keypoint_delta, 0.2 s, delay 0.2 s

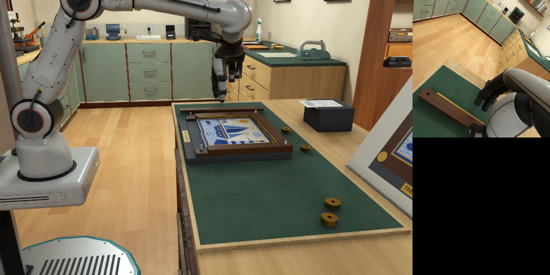R 52 271 1134, 1 100 1, -8 -1 100, 39, tips 22 37 177, 34 97 178, 9 96 178, -14 57 93, -30 56 84. Base. Camera 346, 0 36 93, 100 -1 0

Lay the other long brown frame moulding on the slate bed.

R499528499499501506500501497t500500500i500500501r500500500l500500500 B500500500
